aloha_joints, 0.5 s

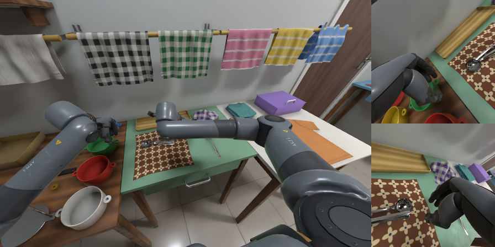R joints 63 48 -68 110 45 -107 119, 586 -134 862, 0 2 -100, 64 -77 -2, 26, tips 16 25 123, 25 68 125, 6 68 124, -13 40 66. L joints 36 48 -28 117 41 -85 40, 601 173 915, 1 0 -100, -98 18 -1, 34, tips 16 -22 123, 26 -72 125, 6 -72 125, -13 -40 67. Torso joints 556. Base. Head -17 40. Camera 131 -25 1321, 73 -23 -64, -30 -95 0
[0.627, 0.846, -0.497, 2.040, 0.717, -1.479, 0.697, 0.35, 0.016, -0.022, 0.123, 0.026, -0.072, 0.125, 0.006, -0.072, 0.125, -0.013, -0.040, 0.067, 1.105, 0.837, -1.180, 1.919, 0.780, -1.863, 2.081, 0.27, 0.016, 0.025, 0.123, 0.025, 0.068, 0.125, 0.006, 0.068, 0.124, -0.013, 0.040, 0.066, 0.556, 0.000, 0.000, 0.000, -0.302, 0.699]

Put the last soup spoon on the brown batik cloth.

[0.630, 0.845, -0.497, 2.040, 0.718, -1.481, 0.697, 0.35, 0.017, -0.021, 0.123, 0.026, -0.072, 0.125, 0.006, -0.072, 0.125, -0.013, -0.040, 0.067, 1.142, 1.084, -1.250, 2.018, 0.967, -1.869, 2.313, 0.32, 0.017, 0.024, 0.123, 0.025, 0.070, 0.125, 0.006, 0.070, 0.124, -0.013, 0.040, 0.066, 0.555, 0.000, 0.000, 0.000, -0.302, 0.699]
